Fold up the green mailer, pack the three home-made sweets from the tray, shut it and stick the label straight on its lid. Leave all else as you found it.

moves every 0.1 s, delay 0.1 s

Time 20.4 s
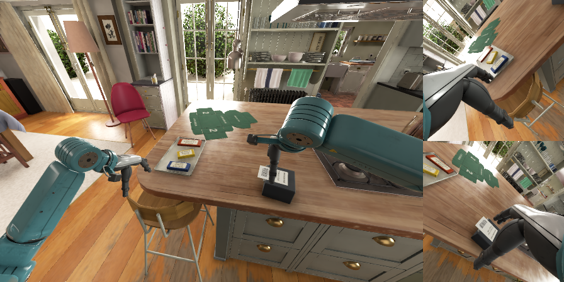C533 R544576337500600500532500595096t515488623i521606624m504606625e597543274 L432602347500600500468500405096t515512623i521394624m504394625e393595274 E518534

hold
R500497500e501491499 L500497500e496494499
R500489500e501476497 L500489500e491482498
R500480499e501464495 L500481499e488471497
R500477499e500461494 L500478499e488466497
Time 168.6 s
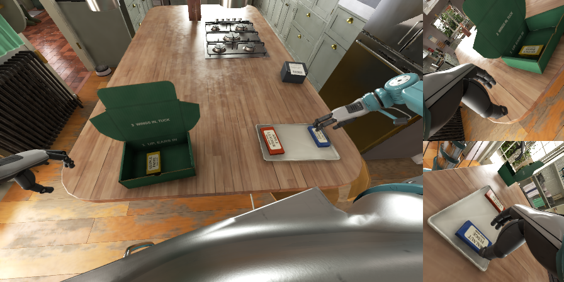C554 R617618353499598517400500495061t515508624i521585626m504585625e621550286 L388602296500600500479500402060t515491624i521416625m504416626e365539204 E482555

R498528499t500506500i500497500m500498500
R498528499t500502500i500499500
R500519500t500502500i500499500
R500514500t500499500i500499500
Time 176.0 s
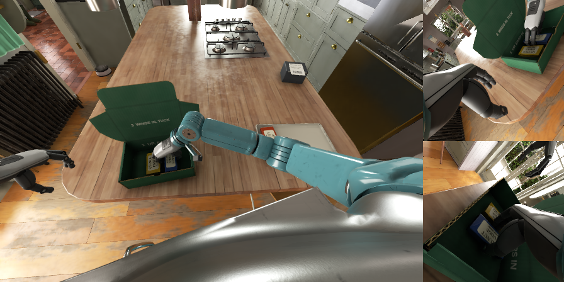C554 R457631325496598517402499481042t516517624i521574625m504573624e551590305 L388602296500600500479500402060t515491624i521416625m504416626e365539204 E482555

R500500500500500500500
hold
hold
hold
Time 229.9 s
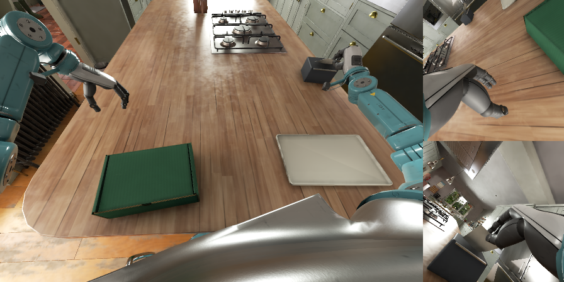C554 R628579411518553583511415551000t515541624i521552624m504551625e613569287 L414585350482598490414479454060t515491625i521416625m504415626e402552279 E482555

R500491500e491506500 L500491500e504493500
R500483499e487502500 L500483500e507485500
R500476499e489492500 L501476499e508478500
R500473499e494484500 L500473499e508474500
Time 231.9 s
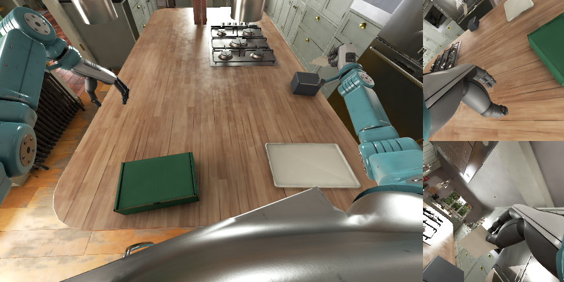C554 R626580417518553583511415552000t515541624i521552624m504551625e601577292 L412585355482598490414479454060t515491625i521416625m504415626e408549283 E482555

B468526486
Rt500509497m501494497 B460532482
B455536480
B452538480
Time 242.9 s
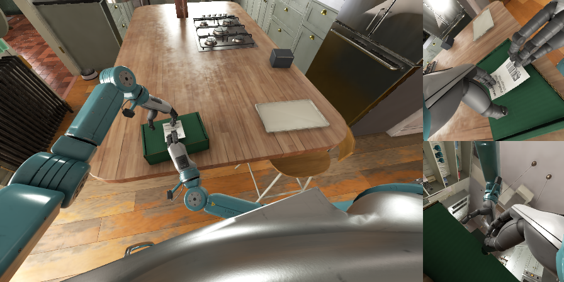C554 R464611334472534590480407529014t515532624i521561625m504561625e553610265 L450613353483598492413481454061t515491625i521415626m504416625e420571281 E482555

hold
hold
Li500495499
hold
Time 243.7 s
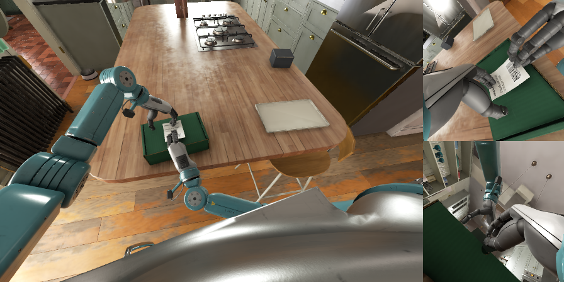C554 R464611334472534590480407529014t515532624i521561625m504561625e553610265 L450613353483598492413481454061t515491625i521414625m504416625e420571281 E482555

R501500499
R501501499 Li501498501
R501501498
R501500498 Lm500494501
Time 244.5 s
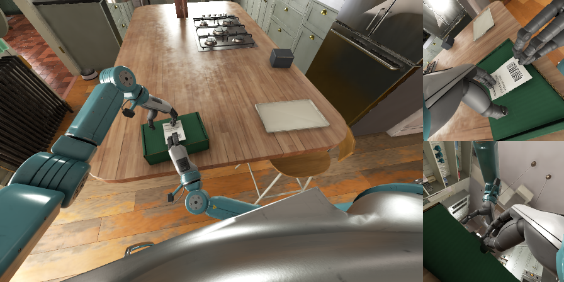C554 R465611332472534590480407529014t515532624i521561625m504561625e555610263 L450613353483598492413481454061t515491625i521415626m504415625e420571281 E482555

hold
hold
R501499496
R505496492t500497500i500503500m500503500
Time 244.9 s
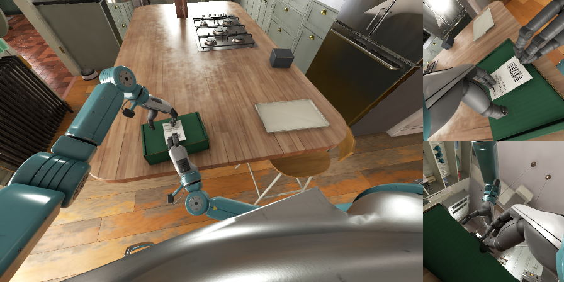C554 R465611331472534590480407529014t515532624i521561625m504561625e555610263 L450613353483598492413481454061t515491625i521415625m504416625e420571281 E482555

R518491495498499500500t500491500i500509500m500509500 L499503499i500499500
R532486502495497501500t500486500i500514500m500514500 L500498498i499500500
R540487508494496501500t500483500i500517500m500515500 L503493491i500501500
R541489511495496501500t500485500i500515500m500515500 L506491483m500497501
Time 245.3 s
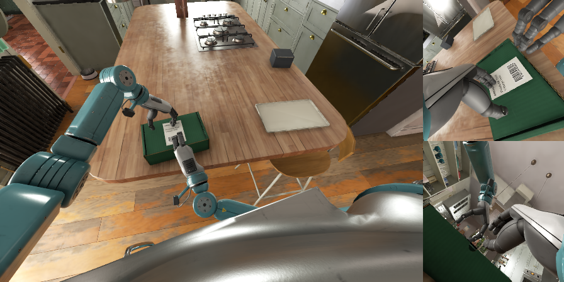C554 R475607329469538587479408533035t515522624i521572625m504572625e568609259 L450612352482598491413480454063t515491625i521414625m504411626e420572280 E482555

R540490513495497501500t500490500 L506497479i500501500m500503500
R539491513495497501500 L505505481i500501500m500505499
R540492514495497500500 L504511488m500505499
R540492514495497500500 L502512496
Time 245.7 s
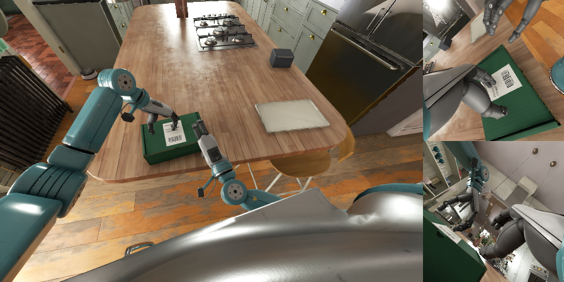C554 R491603334464544582478410539059t515510624i521584625m504584625e586603261 L452612344482598490414479454062t515491625i521415625m504414626e417577276 E482555

R540492514495497501500 L500508500
R537492513495497501500
R523495509 L498502499
R508498504 L499497498
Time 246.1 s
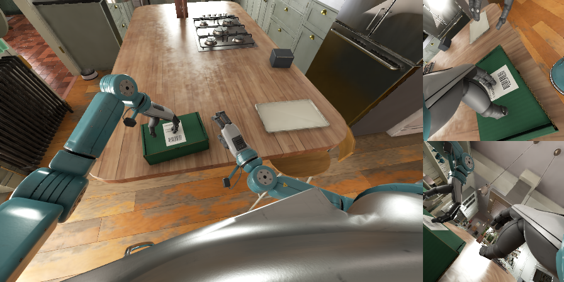C554 R507600339460550577477413544060t515510624i521584625m504584625e600594264 L453613344482598491413480454059t515491625i521417625m504417625e417578275 E482555

R500500500500500500500 L501493491i500499500m501499500
L505490484e490501494
L507497479e485503491
R500501500 L507505480e488506489
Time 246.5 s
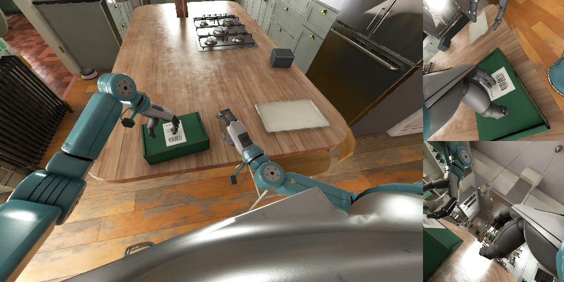C554 R508599340460550577477413544060t515510624i521584625m504584625e600594264 L454610340482598490414479454060t515491625i521416625m505416625e413579273 E482555

L504512487m499500500
L502512496
L500508500
L499503500
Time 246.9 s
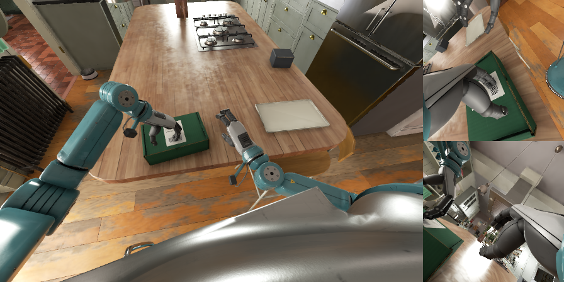C554 R508600340460550577477413544060t515510624i521584625m504584625e600594264 L456614336482598491413480454059t515491625i521417625m504417625e412581271 E482555

L498488499
L497471499m500498501e492485508
L490462497e484479508
L480467494e480482502
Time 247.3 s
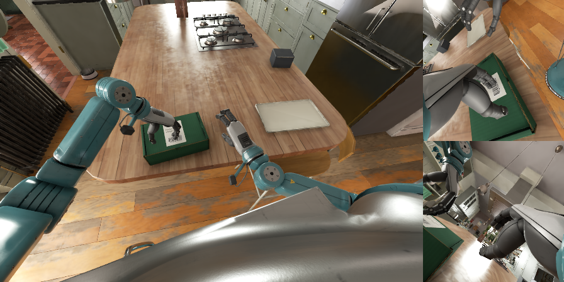C554 R508600340460550577477413544060t515510624i521584625m504584625e600594264 L455606335482598490414479454061t515491625i521416625m504415625e408576272 E482555

R500500500 L469479492m500501500
L462488491
L458494489
L458495489
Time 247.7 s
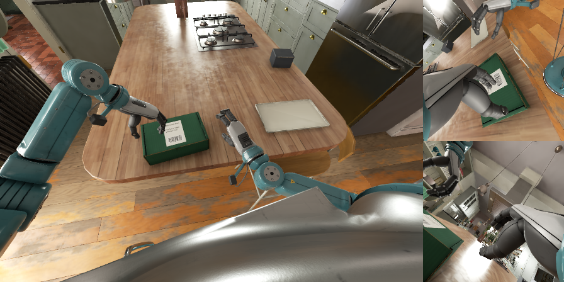C554 R508600340460550577477413544060t515510624i521584625m504584625e600594264 L441598331482598490414479454060t515491625i521416625m504416626e399573268 E482555

L458495490
L461496491
L475497494
hold
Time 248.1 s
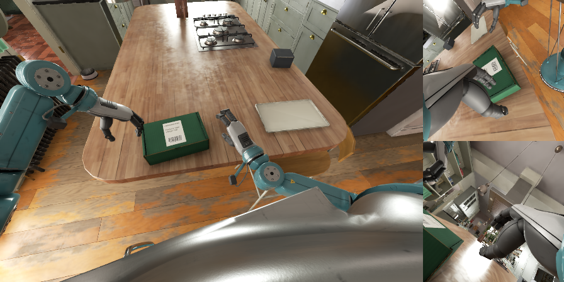C554 R508600340460550577477413544060t515510624i521584625m504584625e600594264 L426596328482598490414479454060t515491625i521416625m504416626e392572263 E482555

L499500500
hold
hold
hold
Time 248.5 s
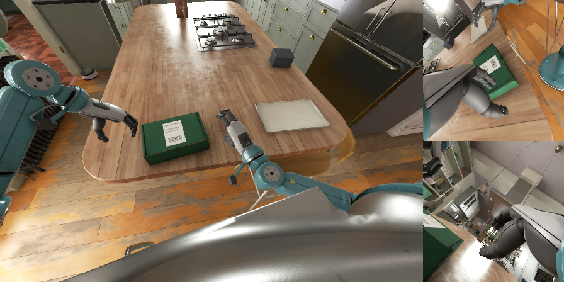C554 R508600340460550577477413544060t515510624i521584625m504584625e600594264 L424596327482598490414479454060t515491625i521416625m504416626e391571262 E482555

hold
R500499499
hold
hold
hold
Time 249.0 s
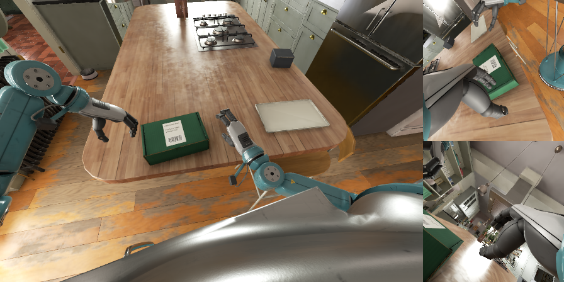C554 R508599339460550577477413544060t515510624i521584625m504584625e600594264 L424596327482598490414479454060t515491625i521416625m504416626e391571262 E482555

hold
hold
hold
hold
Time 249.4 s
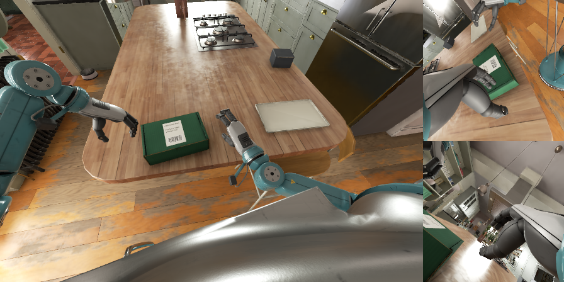C554 R508599339460550577477413544060t515510624i521584625m504584625e600594264 L424596327482598490414479454060t515491625i521416625m504416626e391571262 E482555

hold
hold
hold
hold
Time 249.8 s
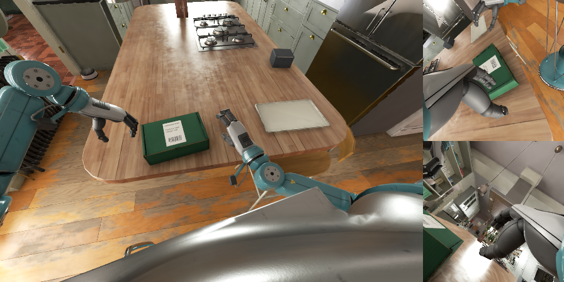C554 R508599339460550577477413544060t515510624i521584625m504584625e600594264 L424596327482598490414479454060t515491625i521416625m504416626e391571262 E482555

done
